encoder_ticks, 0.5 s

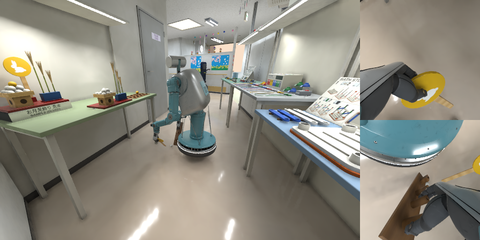R joints 23 27 -68 93 -8 -71 -23, 303 -196 282, 22 -71 -67, 5 69 -72, 75, tips 14 2 125, 21 93 126, 3 91 126. L joints 17 15 -18 80 16 -61 104, 421 202 261, 5 -66 -75, -4 -75 66, 3, tips 14 -38 124, 20 -56 125, 5 -56 125. Torso joints 17. Base. Camera -325 1366 1036, 34 -87 -37, -93 -36 -1
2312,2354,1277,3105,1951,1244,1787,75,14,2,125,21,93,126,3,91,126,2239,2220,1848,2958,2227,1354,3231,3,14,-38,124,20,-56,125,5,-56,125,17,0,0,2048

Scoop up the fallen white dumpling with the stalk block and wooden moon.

2339,2298,1278,2982,1950,1311,1787,60,15,30,124,19,80,127,5,75,124,2239,2221,1848,2958,2228,1354,3230,0,18,-67,110,20,-37,116,4,-45,120,17,0,0,2048
